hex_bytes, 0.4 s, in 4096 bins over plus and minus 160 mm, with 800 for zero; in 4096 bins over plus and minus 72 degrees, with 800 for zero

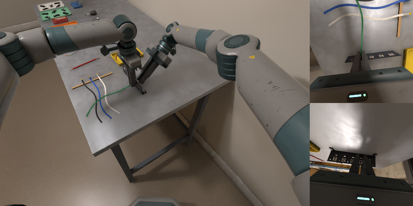R -69 525 557, -61 69 -39, 54 0 -84, 16. L -105 521 531, 0 100 0, -54 0 84, 6. Camera 554, 0 79 62, 100 0 0

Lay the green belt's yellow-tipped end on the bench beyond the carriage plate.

7E881385F800800800DFA800800800800800800F43
